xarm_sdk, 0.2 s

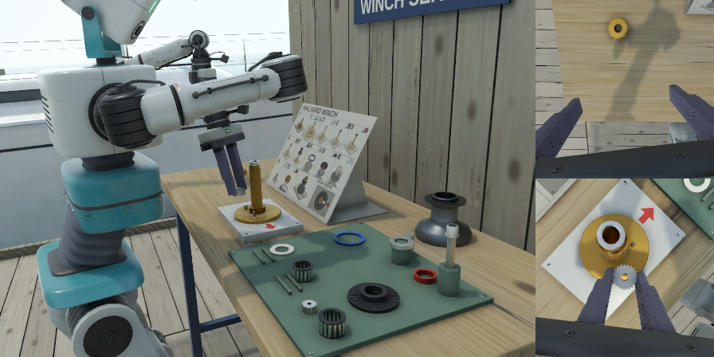R 343 -47 86, 11 -24 -96, -90 -44 1, 32. L 450 379 218, 0 0 -100, 0 -100 0, 128. Base. Camera -129 -1034 429, 48 83 -28, 86 -51 -5
right.set_servo_cartesian([342.9, -46.6, 86.2, 179.4, -15.3, -63.8])
right.set_gripper_position(214)
left.set_servo_cartesian([450.3, 379.3, 218.4, 180.0, 0.0, 0.1])
left.set_gripper_position(850)
base.move(0.0, 0.0, 0.0)

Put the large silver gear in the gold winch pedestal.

right.set_servo_cartesian([361.7, -39.5, 82.2, 180.0, -15.0, -63.9])
right.set_gripper_position(159)
left.set_servo_cartesian([450.2, 379.2, 218.8, 179.9, 0.0, 0.1])
base.move(-0.1, 0.0, 0.0)
